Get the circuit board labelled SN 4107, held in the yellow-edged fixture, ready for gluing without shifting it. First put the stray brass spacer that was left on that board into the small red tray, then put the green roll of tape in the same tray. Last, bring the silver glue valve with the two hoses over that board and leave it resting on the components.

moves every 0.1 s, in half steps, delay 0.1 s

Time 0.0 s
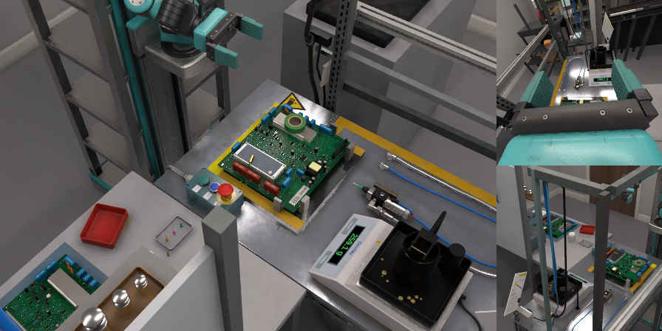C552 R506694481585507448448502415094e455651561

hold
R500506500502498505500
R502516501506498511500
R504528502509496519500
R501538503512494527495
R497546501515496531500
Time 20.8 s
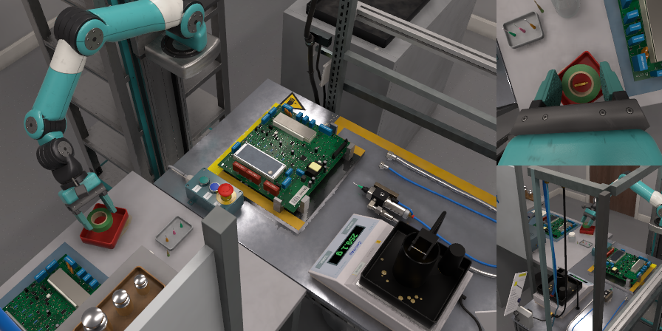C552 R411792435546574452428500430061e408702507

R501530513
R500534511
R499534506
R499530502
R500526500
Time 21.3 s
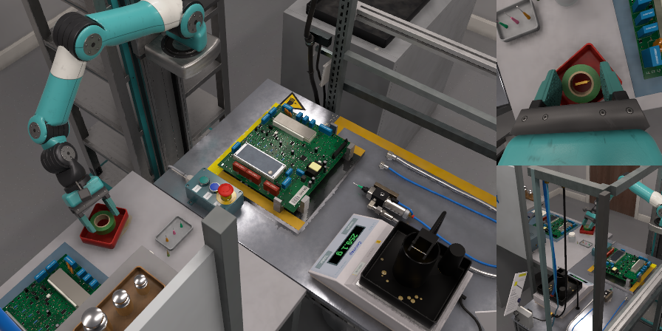C552 R411800437547574452428500430061e406707506

R500514500
R500506500500500500510
R500502500500500500504
hold
hold
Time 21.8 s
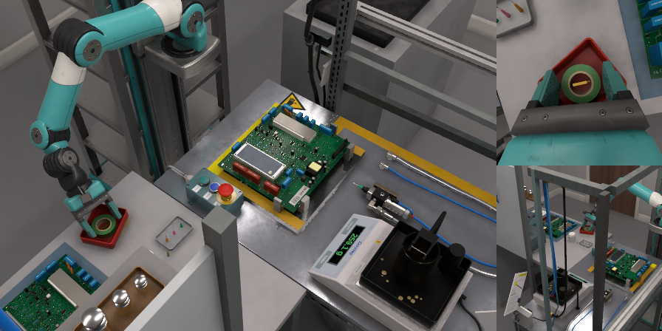C552 R411803437547574452428500430065e406709505

hold
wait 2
R502476501
R508452501500500500503
R527434503
R546426505500502500500
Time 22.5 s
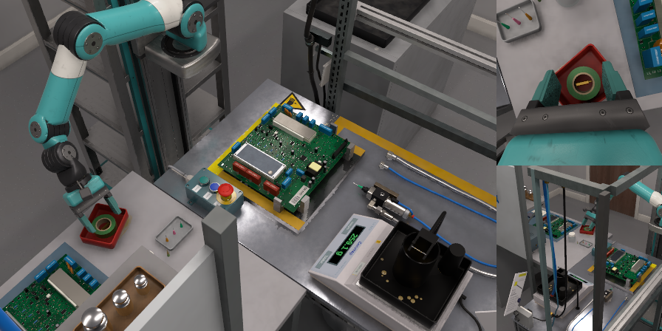C552 R414794438547574452428500430068e408701507

R563420506498502499500
R574428506499500497503
R588442508499498497500
R597464512499496497500
R604480511498494499500
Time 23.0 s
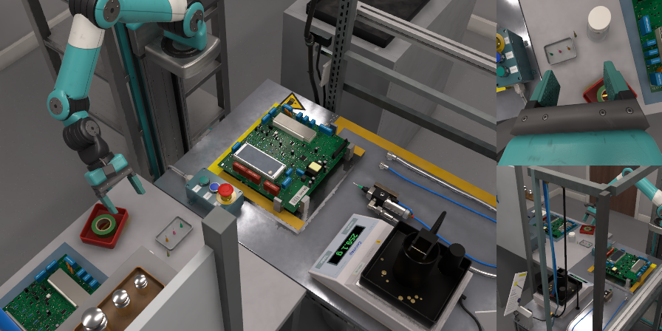C552 R435777440548573451428500430071e423684511

R608490513500492500504
R606498512501490498500
R606498512499490497500
R608500513498490499500
R608500513498490499505
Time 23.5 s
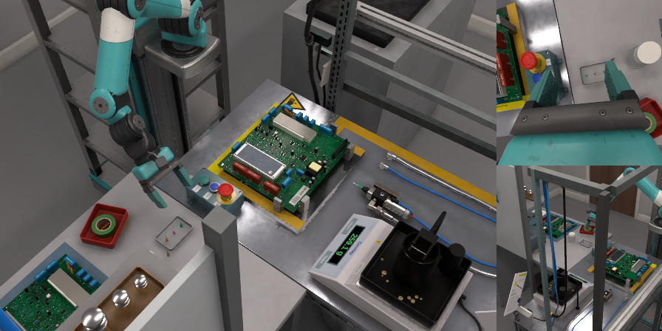C552 R465776442552572455435500424075e439679508

R608500513499490497500
R608498513499490497500
R606498512500490500500
R608500513500490500504
R608500513499490497500
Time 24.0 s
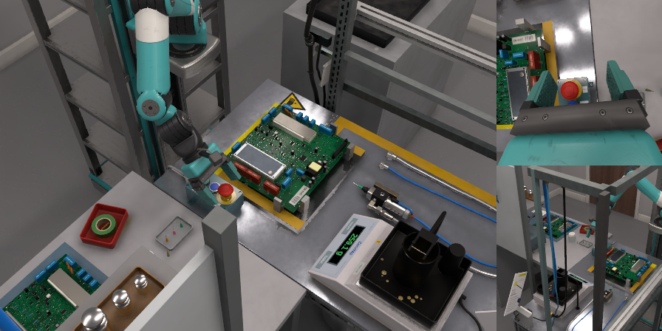C552 R495776445557572459442500419084e456678507

R608500513499490497500
R604498513498492499500
R607498515498494499504
R608498513499494497500
R606500512501494498500
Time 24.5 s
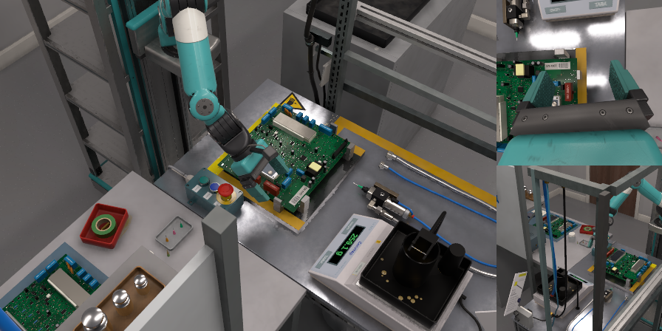C552 R525776448561570463448500414088e474680507

R606500512498494499500
R606500512498494499504
R604500511
R608502513499498497500
R606506512499498497500
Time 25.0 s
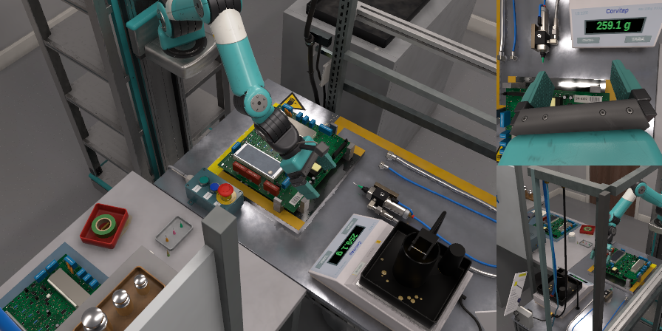C552 R555776451563569465452500412092e491685510

R604512511
R602520512
R600528511499500497500
R588536508499502497500
R577538508
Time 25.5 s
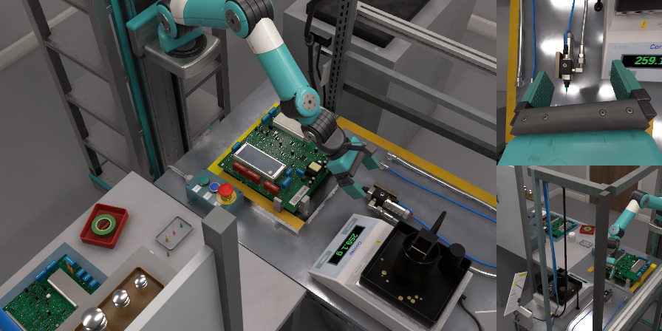C552 R583783453564568465452500412092e508698512

R558532506498502499500
R540522504
R517510501
hold
hold
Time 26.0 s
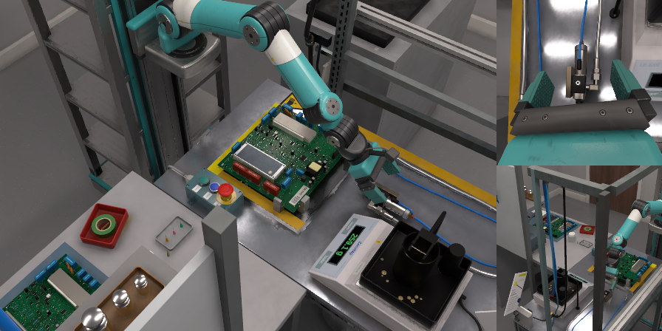C552 R592788454564568464451500413092e514705513

hold
R507514494500502500500
R515530491500504500500
R515544491500504500500
R510548493498504499500
R503546497
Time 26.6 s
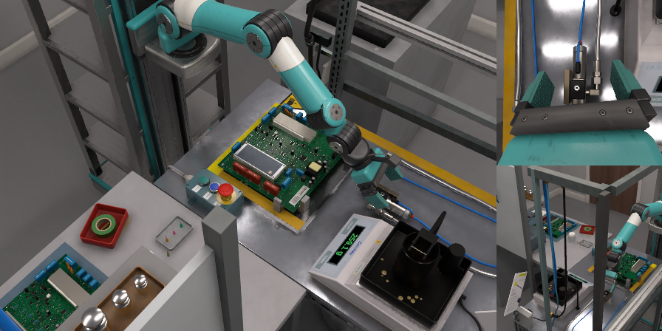C552 R595795453563568463449500414092e517714512

R502538501
R500534500
R500530500
R500514500
hold
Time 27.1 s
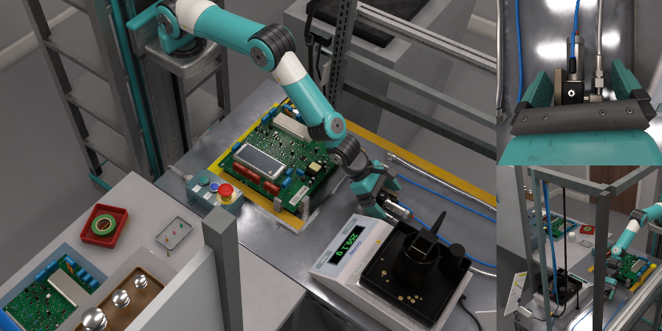C552 R595804452563568462448500414092e519720511

hold
R500500500502500501468
hold
hold
hold
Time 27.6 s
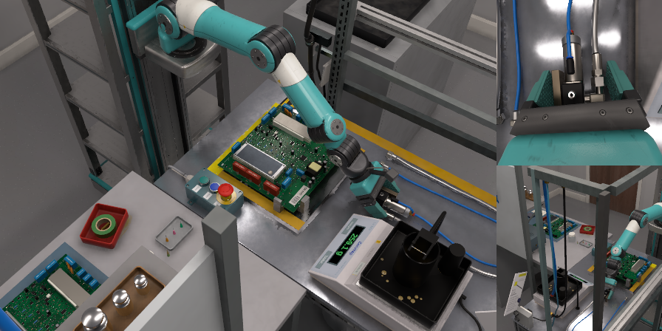C552 R595805452563568462448500414078e519721510

hold
hold
R500478500
R499454502
R497424501
R492410508
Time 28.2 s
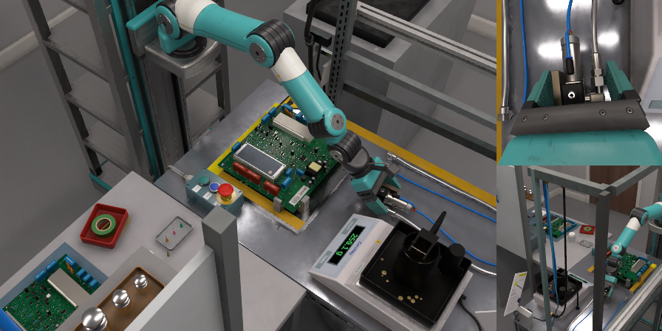C552 R595796453563568462448500414078e517714512

R481400518501498503500
R471410531502498505500
R455436548503500503500
R442464566503502503500
R434484576
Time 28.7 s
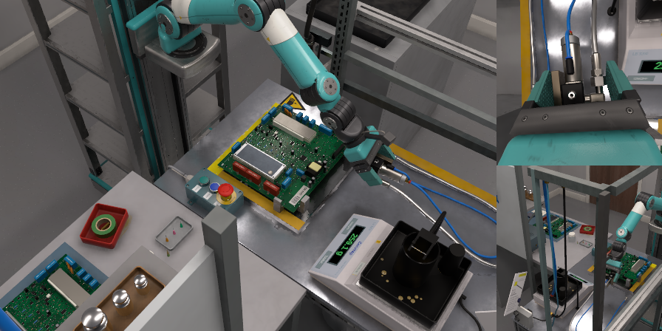C552 R585777464560571464448500414078e510690520

R433494577501502503500
R430498579503500503500
R431498581503498503500
R433500577503498503500
R431502577503500503500
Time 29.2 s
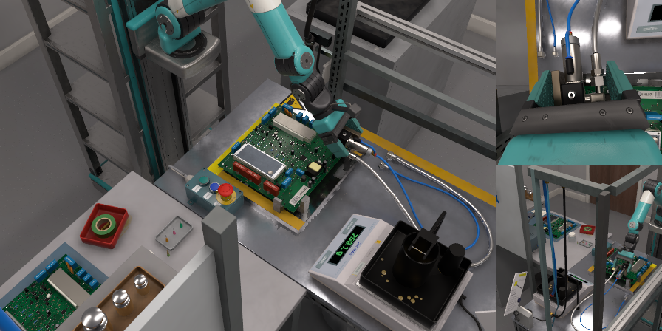C552 R566777485558573465448500414078e503675530

R433506569503500503500
R438510562
R443516554501500503500
R446520544
R449526536503502503500
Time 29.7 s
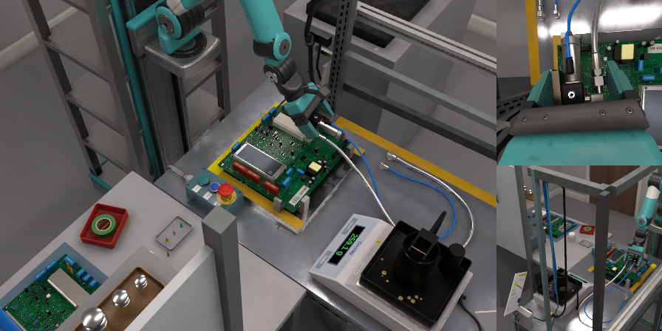C552 R550780501556575465448500415078e499670535

R449528532
R461522524501502503500
R470516518
R484508512
hold
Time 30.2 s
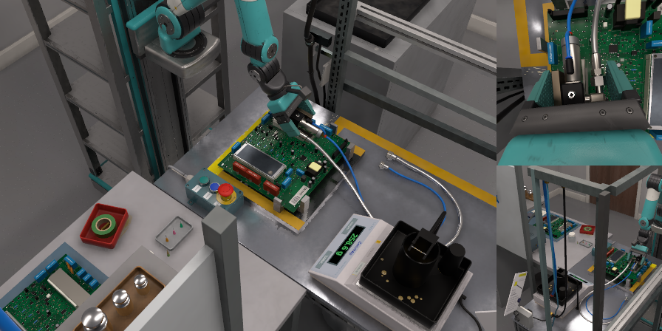C552 R541786507554576465446500416078e500672533

hold
hold
R499500502499500497500
R500504500498500495500
R500506500497500492500
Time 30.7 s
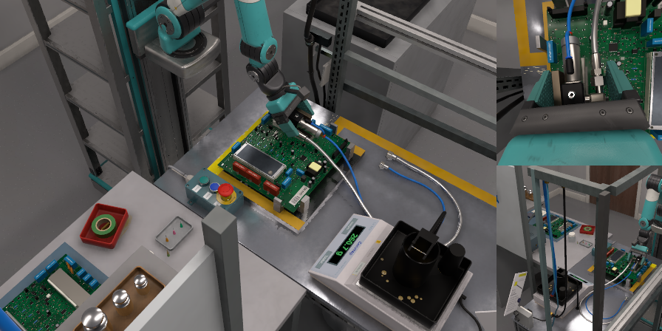C552 R541787507556575465446500416078e501673532

R500506500496500494500
R500506500497500497500
R500506500
hold
R499500502
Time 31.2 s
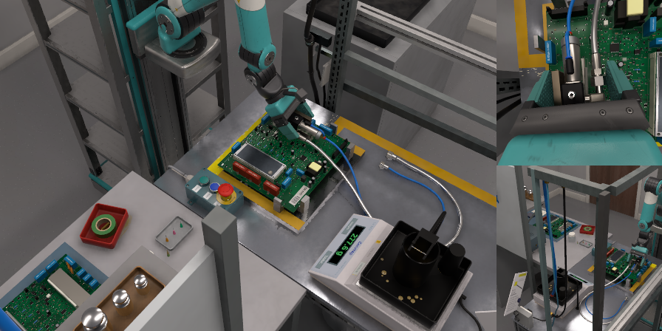C552 R541789507558572463446500416078e503675530

hold
hold
R500498500500500500500
hold
hold
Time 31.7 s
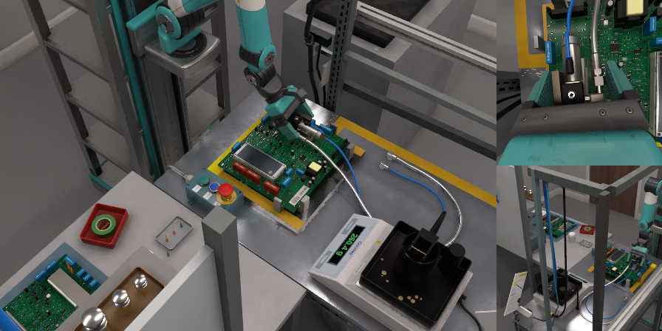C552 R541789507558572463446500416078e503675530

hold
hold
hold
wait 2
R500500500500500500516
hold
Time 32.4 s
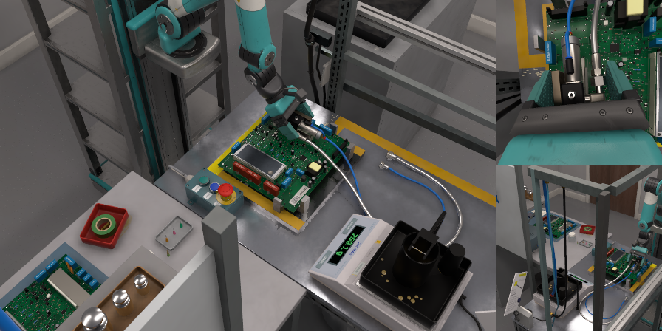C552 R541789507558572463446500416079e503675530

hold
hold
R500496500
R503478497500498500500
R508456492500496500500
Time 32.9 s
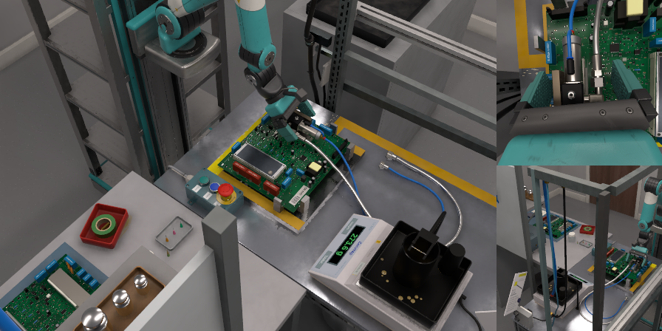C552 R541788507558572463446500416094e501674531

R509432484501496503500
R511414476
R509412474501498503500
R508420471503498503500
R505442478
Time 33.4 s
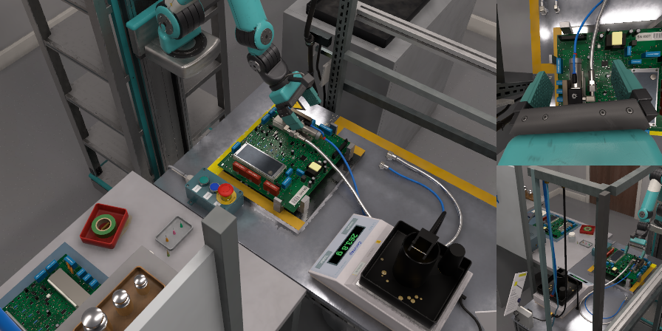C552 R544768501558574465449500414094e486661542

R504462486501498503500
R501482494
hold
hold
hold
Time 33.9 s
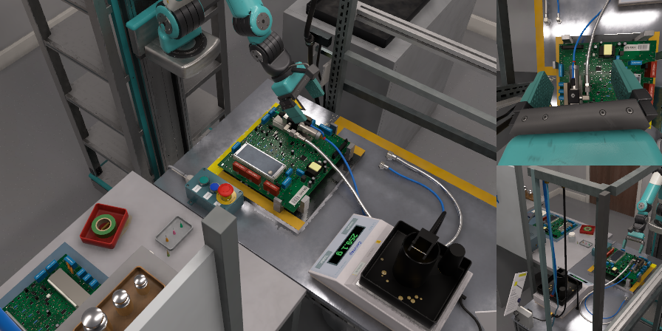C552 R544761499557575467449500414094e483659544

hold
hold
hold
hold
hold
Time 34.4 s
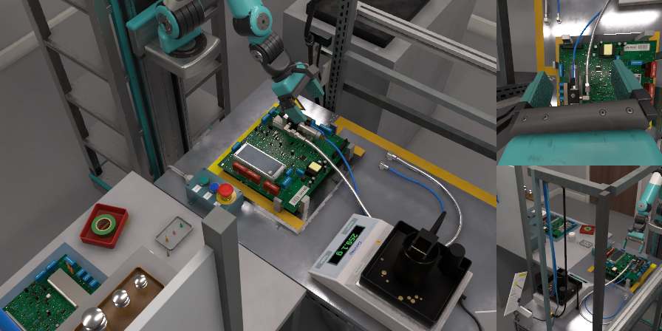C552 R544761499557575466449500414094e483659544

hold
